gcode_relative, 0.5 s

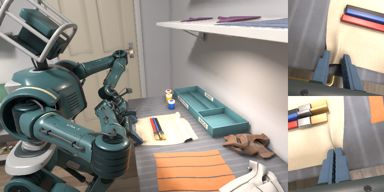R 378 -118 17, 59 1 -81, 0 -100 -1, 2. L 375 72 17, 59 0 -81, 0 -100 1, 21. Base. Camera 345 -774 498, 9 92 -39, 99 -13 -7

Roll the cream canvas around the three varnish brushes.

T1 G91 G1 X0.0 Y0.0 Z0.0 A0.0 B0.0 C0.0 S0.0
T2 G91 G1 X0.7 Y-1.1 Z0.0 A0.0 B0.2 C0.0 S9.3
